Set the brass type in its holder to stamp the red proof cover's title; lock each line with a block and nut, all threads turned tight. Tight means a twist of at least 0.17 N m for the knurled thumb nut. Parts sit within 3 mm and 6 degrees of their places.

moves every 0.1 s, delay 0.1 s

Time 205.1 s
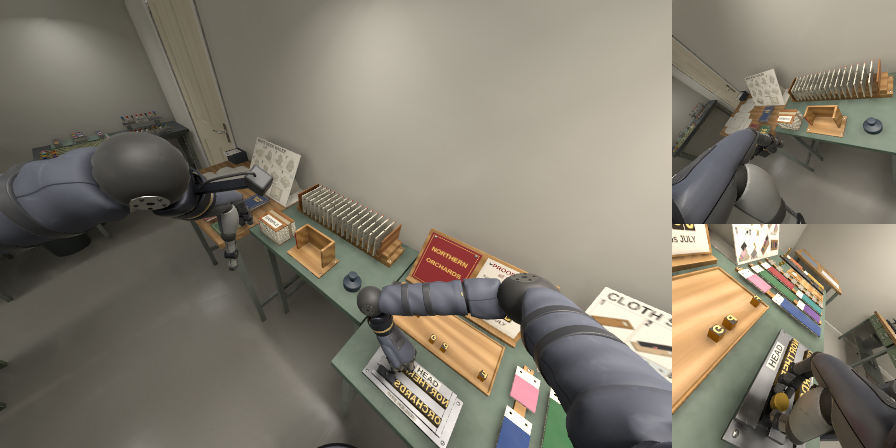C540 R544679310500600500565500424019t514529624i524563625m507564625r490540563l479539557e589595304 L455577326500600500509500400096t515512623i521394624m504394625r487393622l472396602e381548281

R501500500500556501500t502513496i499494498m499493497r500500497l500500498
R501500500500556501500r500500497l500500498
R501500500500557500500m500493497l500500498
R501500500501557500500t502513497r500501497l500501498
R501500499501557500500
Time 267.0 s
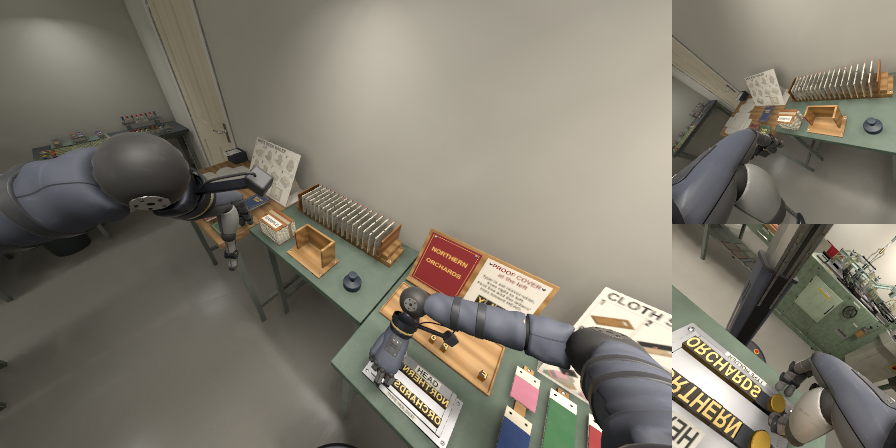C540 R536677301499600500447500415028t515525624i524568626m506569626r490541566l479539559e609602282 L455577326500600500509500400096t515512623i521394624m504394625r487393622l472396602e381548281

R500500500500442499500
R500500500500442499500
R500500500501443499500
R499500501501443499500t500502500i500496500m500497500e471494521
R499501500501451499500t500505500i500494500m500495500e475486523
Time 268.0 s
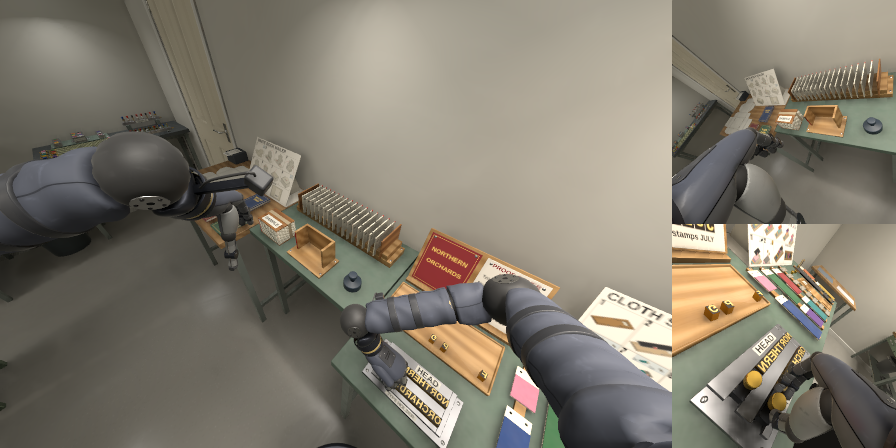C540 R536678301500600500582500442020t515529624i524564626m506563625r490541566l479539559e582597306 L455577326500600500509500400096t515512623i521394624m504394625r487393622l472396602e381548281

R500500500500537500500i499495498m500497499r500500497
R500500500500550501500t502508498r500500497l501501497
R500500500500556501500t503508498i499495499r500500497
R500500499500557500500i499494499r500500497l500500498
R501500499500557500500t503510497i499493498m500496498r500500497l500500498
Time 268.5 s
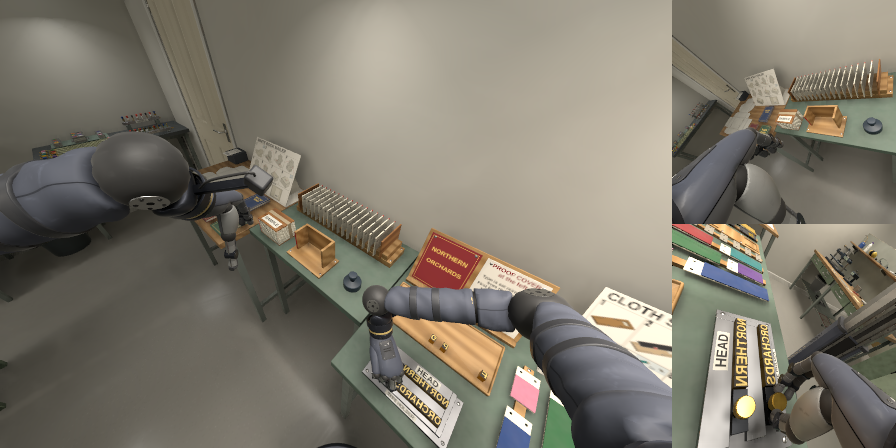C540 R535678301500600500511500401018t514530624i524563626m506563625r490540561l479540555e593599299 L455577326500600500509500400096t515512623i521394624m504394625r487393622l472396602e381547281

R501500499500557501500t503512497i498493498l500500498
R501500499500557501500i498493498r500501497l500501498
R500500499500557501500
R500500498501556500500l500501499
R500500498501554500500r499501499l500501499e529488468
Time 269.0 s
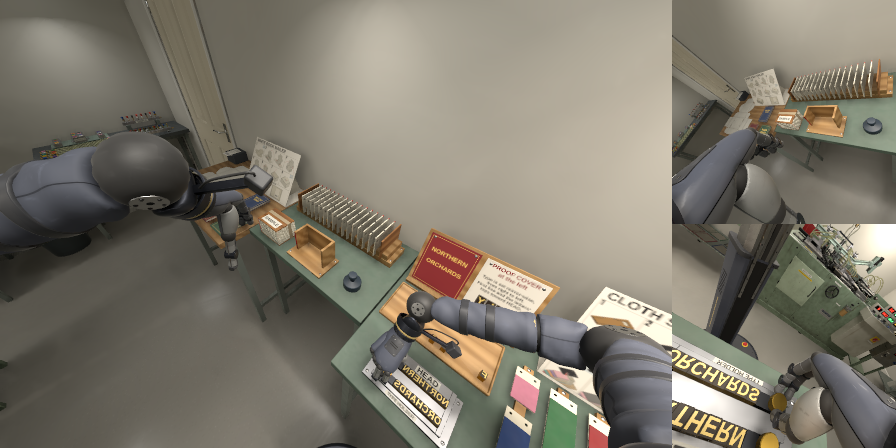C540 R536678302501600500417500445018t514530624i524563626m506562624r490541557l479541552e612599282 L455577326500600500509500400096t515512623i521394624m504394625r487393622l472396602e381548281

R500500498500548501500
R499500498500541501500e515503467
R499500498501538501500t504512497r500501499e509514461
R499500498501537500500
R498500498501537500500e499519462
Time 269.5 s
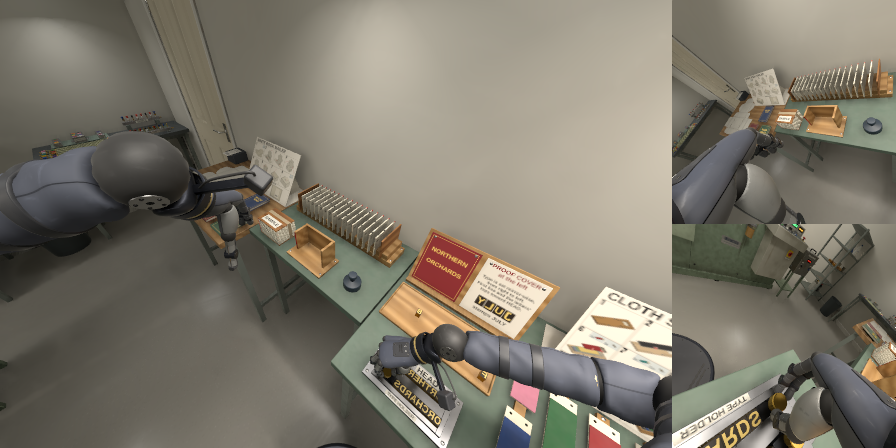C540 R536678301500600499403500526018t514530624i524563626m506563624r490542556l478542551e623598264 L455577326500600500509500400096t515512623i521394624m504394625r487393622l472396602e381547281

R498500498501538500500
R497500498500543500500
R497500499500550499500m500496499
R498499499501549499500t502506499i500497499m500498500
R499499499501539499500t501500500i500501500m500501500
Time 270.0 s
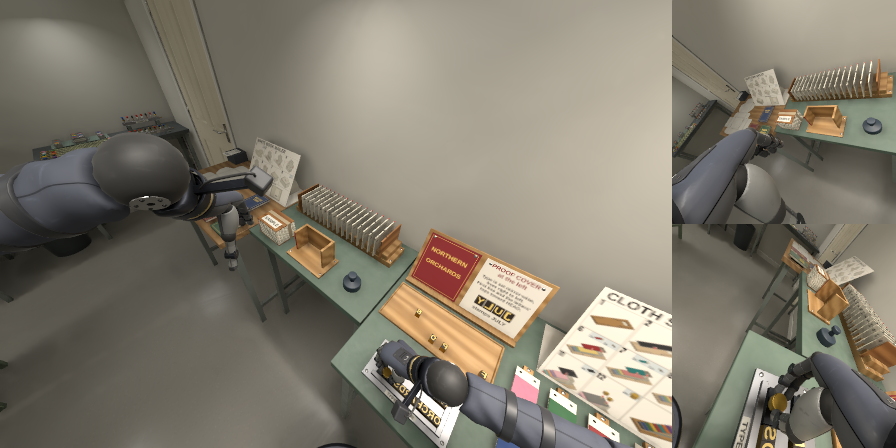C540 R536679301499600499453501588018t514530624i524563626m506563624r490543556l478542551e616614240 L455577326500600500509500400096t515512623i521394624m504394625r487393622l472396602e380548281

R499499499501524499500t500498500i500502500m500502500
R498500500501510499500t500497500i499503500m500503500
R499500500t500497500
Ri500502500
Rt501499500i500502500r500499502l500499502
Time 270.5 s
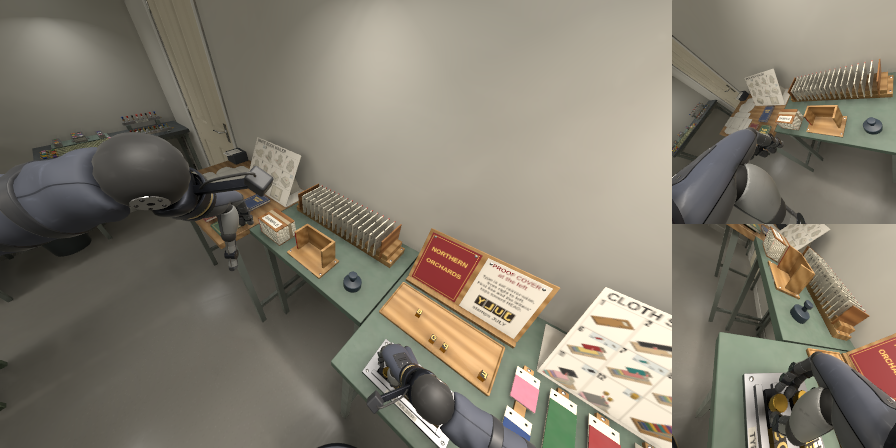C540 R536679301500600500481500598025t514527624i523567626m506566625r490543556l478542551e604623227 L455577326500600500509500400096t515512623i521394624m504394625r487393622l472396602e381548281

Rm500501500r500499504l500499503
Rr500497505l501497504
R501500500m500501500r500499506l501499505
Rt500499500
Rr500501503l500500503
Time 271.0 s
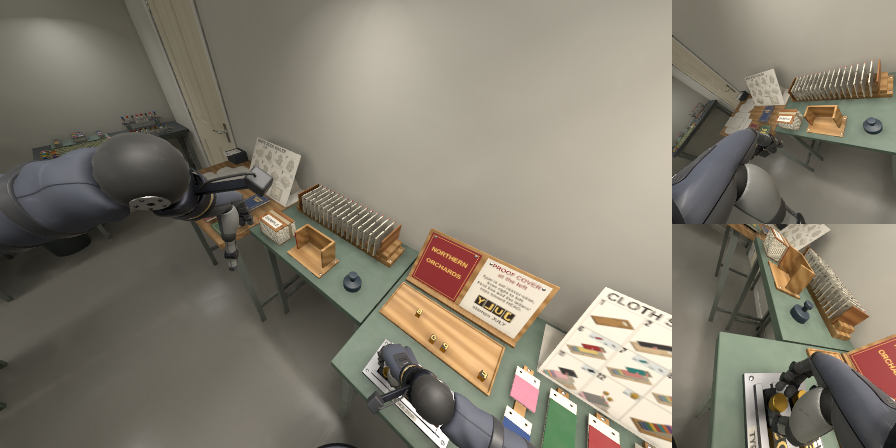C540 R536679301500600500481500598027t515526624i523568626m506567625r490540563l479539556e604623227 L455577326500600500509500400096t515512623i521394624m504394625r487393622l472396602e381548281

Rr500500502
Rr500500502l500500502
R500499500500497500500
R500498500500486500500
R499497501500472500500
R499498500500457500500
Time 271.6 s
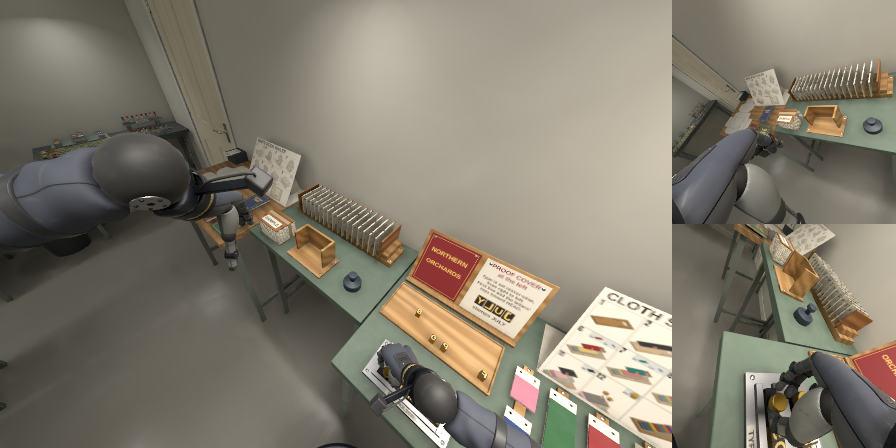C540 R536678301500600500472500596028t515526624i523568626m506568625r490541566l478539560e608621230 L455577326500600500509500400096t515512623i521394624m504394625r487393622l472396602e381548281

R501500500500449500500
R502500501499453500500
R502499501499459501500
R501499500500461501500
R501499500500462500500
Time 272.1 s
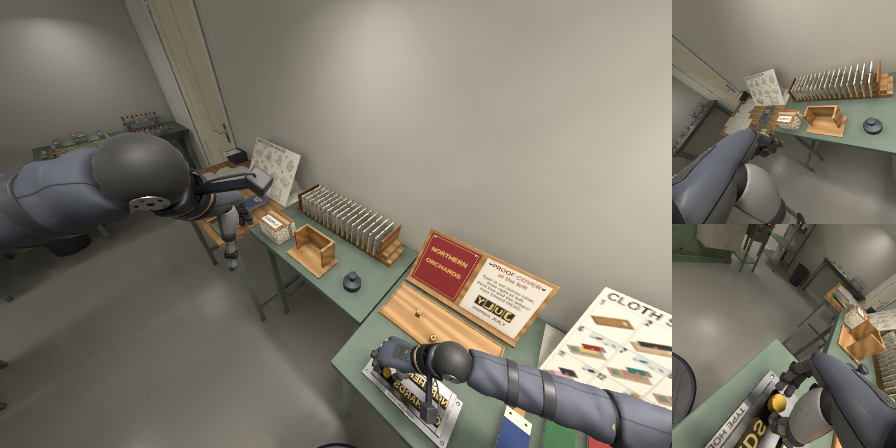C540 R536678301500600500410500544028t515526624i523568626m506568625r490541566l478539560e623602256 L455577326500600500509500400096t515512623i521394624m504394625r487393622l472396602e381548280

R500499500500462500500
R500500500499460501500
R500500500499453500500
R499500501500445500500
R498500500499442500500
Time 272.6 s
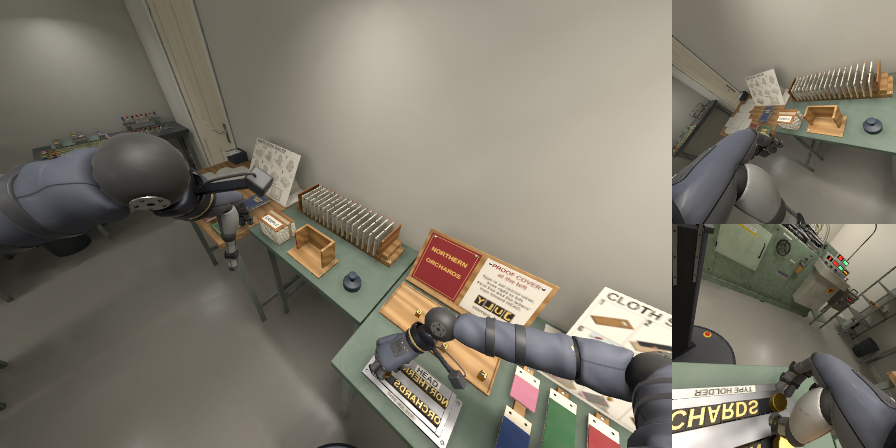C540 R536678301500600501405501469028t515526624i523568626m506568625r490541566l478539560e619598273 L455577326500600500509500400096t515512623i521394624m504394625r487393622l472396602e381548281

R498499500499442500500
R499499500500442499500
R500500500500442499500e462502534
R500500500500442499500e462496534
R500500500500442499500
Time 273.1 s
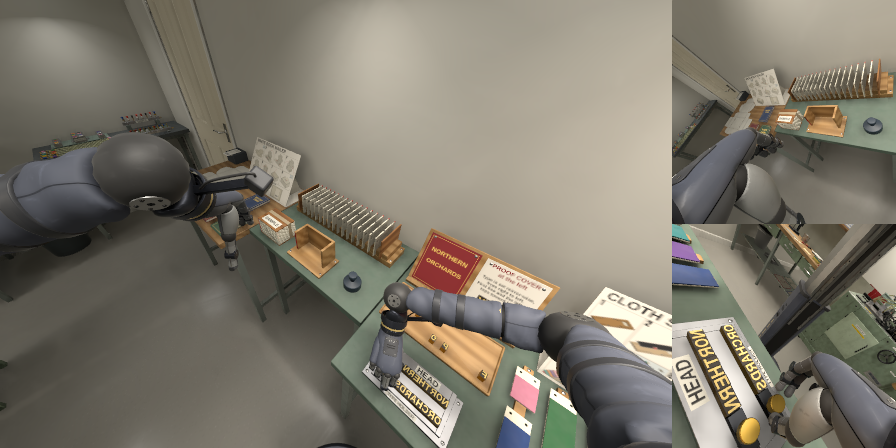C540 R536678301499600500484500401028t515526624i523568626m506568625r490541566l478539560e600602291 L455577326500600500509500400096t515512623i521394624m504394625r487393622l472396602e381548281

R500500500501443499500e467495524
R499501500501445499500t500504500i500494499m500496500
R499502500501455499500
R499503500500468499500t500504500i500495500m500496500e482489515
R500502500500485499500t500499500i500501500m501500500
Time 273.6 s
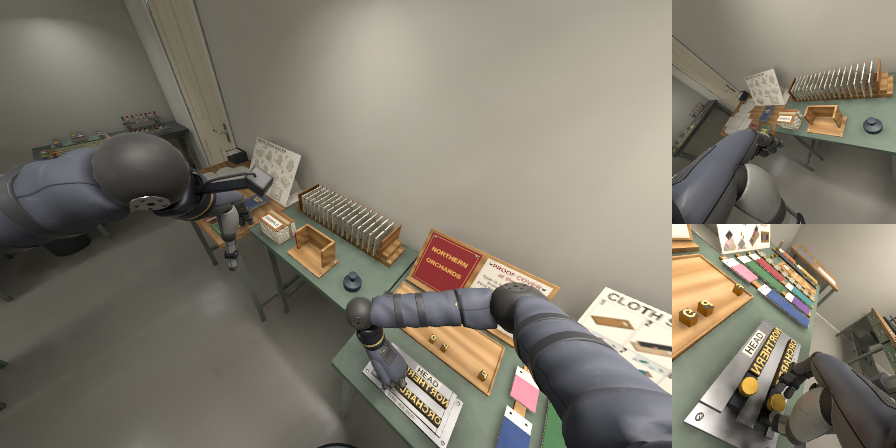C540 R536678301499600500575501434022t515528624i523564625m506565625r490541566l478539560e585599303 L455577326500600500509500400096t515512623i521394624m504394625r487393622l472396602e381548281

R501501500500500500500t501505499i500498499m500499499l501500499
R501501500500514500500t501510497i499495498m500496498r500500497l501500497
R500500500500528500500t501509498i499496499
R500500500500542500500r500500497l501500497e519503490
R501500500500552500500t502508498i500496499r500500497l501500498
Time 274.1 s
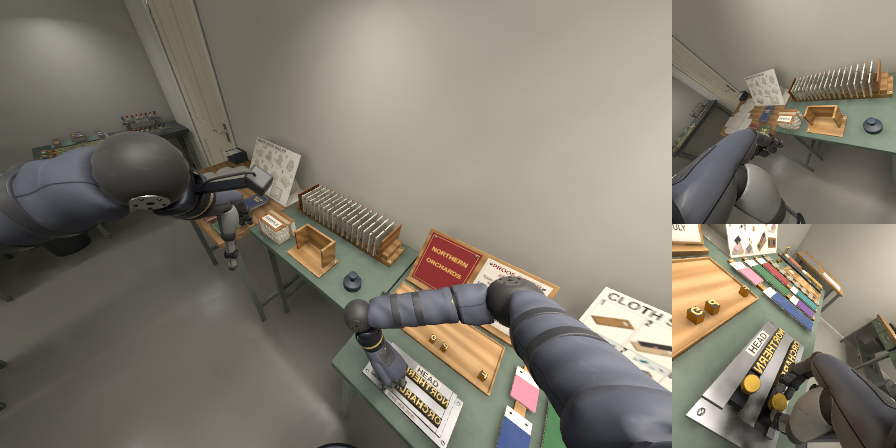C540 R536678301500600500569500428019t514530624i523564625m506563624r490541563l479539557e585598304 L455577326500600500509500400096t515512623i521394624m504394625r487393622l472396602e381547281

R501500499500556501500i500495499l500500498
R501500499500557501500t502510498m500496499r500500497l500500498
R501500499500557500500t502511497i499495499m500495499l500500498
R501500499500557500500t503513496i499494498r500501497l500501498
R501500499500557501500l500501498
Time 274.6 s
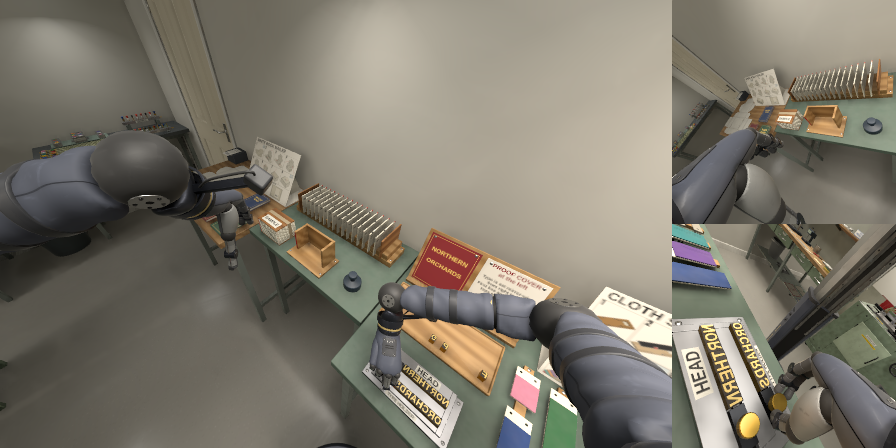C540 R536678301500600500473500404019t514530624i524563625m506563625r490540560l479540554e602599293 L455577326500600500509500400096t515512623i521394624m504394625r487393622l472396602e381547281

R501500499501557501500t503514497m500494498r500501498
R501500499501556500500t503513497i499493499l500501499
R500500499501554500500
R500500498500548501500i498492498r499501499l500501499
R500500498500542501500e514506463
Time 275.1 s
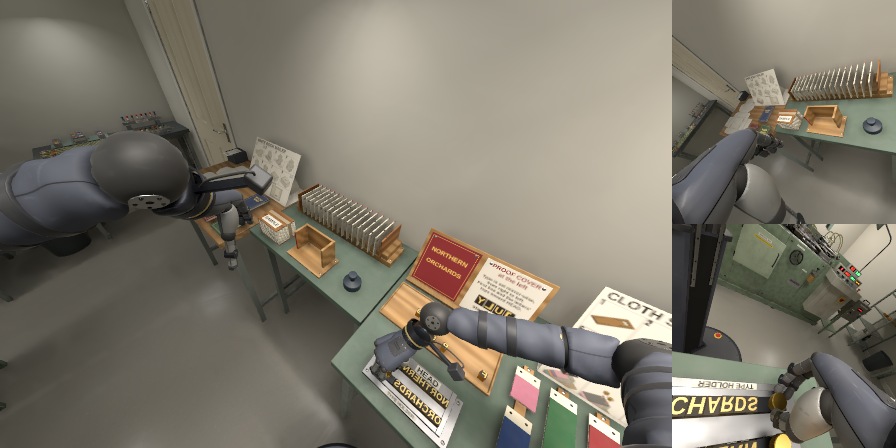C540 R536678302501600500402501478018t514530624i524563626m507563625r490541557l478541552e620596274 L455577326500600500509500400096t515512623i521394624m504394625r487393622l472396602e381547281

R499500499501539501500e507519454
R500500498501538500500t503512497i499494498r500501499e501523453
R499500498501538499500
R499500499501539499500t503511497
R498500499501545500500
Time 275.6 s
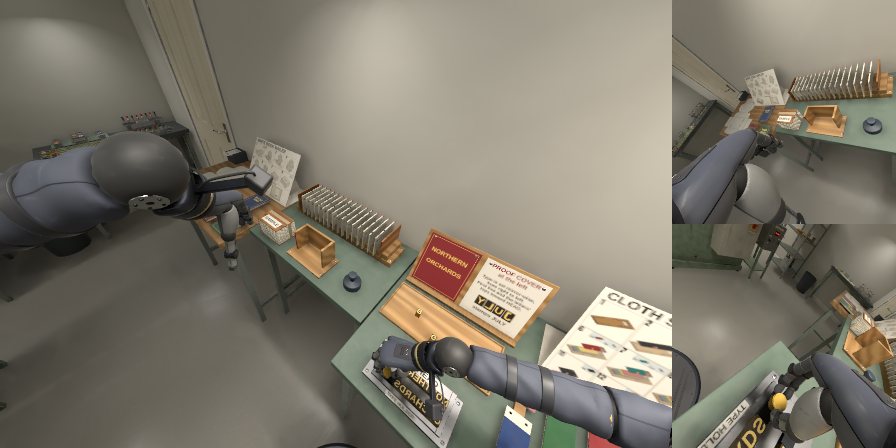C540 R536678301500600499414500551018t514530624i524563625m507563625r490543556l478542551e622604252 L455577326500600500509500400096t515512623i521394624m504394625r487393622l472396602e381547281

R498500499501551500500t503509498i499495499m500496499
R500499499501546499500t501503500i500499500m500499500
R500499499501534499500t500499500i500501500m500501500
R500500500500518499500t500498500i500502500m500502500
R500500500500506499500t500497500i500503500m500503500
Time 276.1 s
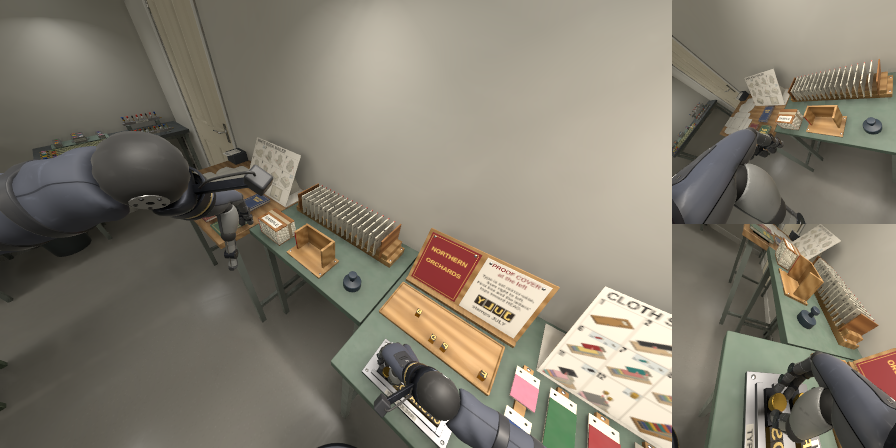C540 R536678301499600500476500597020t514529625i524564626m507564626r490543556l478542551e605623226 L455577326500600500509500400096t515512623i521394624m504394625r487393622l472396602e381547281

Rt500497500i500503500
R501500500r500499501l500500501
Rm500501500r500498504l500498504
Rt501499500r500499504l500499503
R499499500500493500500r500499506l501498505
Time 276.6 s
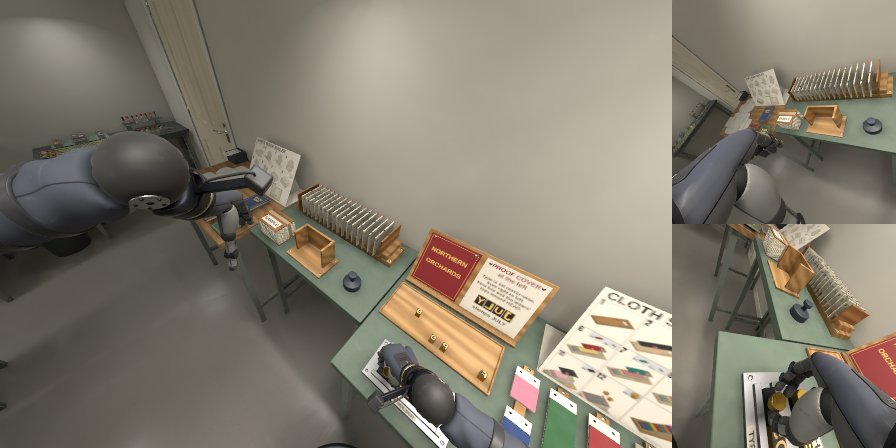C540 R536678301500600500482500598027t514526624i524567626m507567626r490541557l478541552e602624224 L455577326500600500509500400096t515512623i521394624m504394625r487393622l472396602e381547281

R499497500500481500500t501500500r500499505l501500503
R500497500500466500500r500499505l500500503
R500499500500452500500r500500502l500500502
R501500501500449500500r500500502
R502499501499454501500
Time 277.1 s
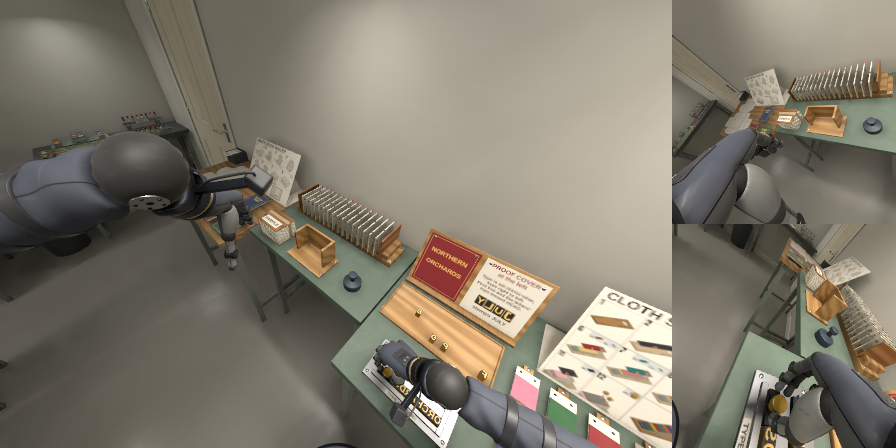C540 R535678301501600500437500578027t515526624i524567626m507568626r490540565l478540558e617613239 L455577326500600500509500400096t515512623i521394624m504394625r487393622l472396602e381547281

R501499501499459501500l501500501
R501499501500461500500
R501499500500460500500
R500499500500460501500e491498526
R499500500499455501500l500499501
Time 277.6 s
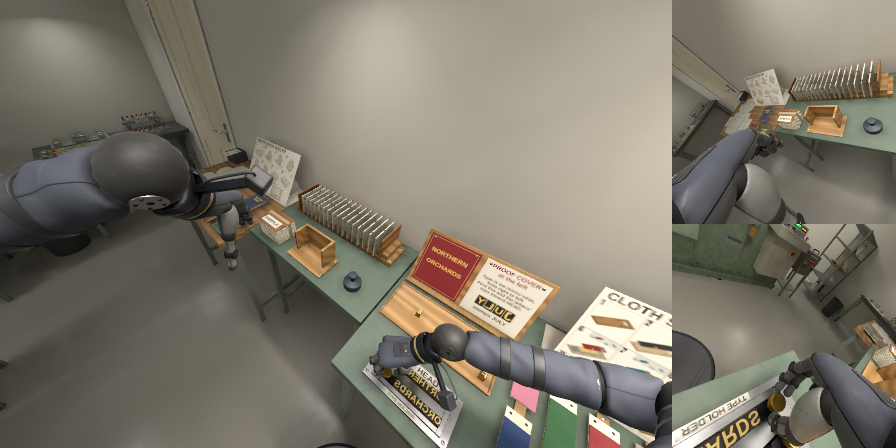C540 R537677301501600501400501510027t515526624i524567626m507568626r490540566l479540559e623598264 L455577326500600500509500400096t515512623i521394624m504394625r487393622l472396602e381547281

R499500500499447500500
R499499500500443500500
R498499500500442500500
R499500500499442499500
R500500500500442499500
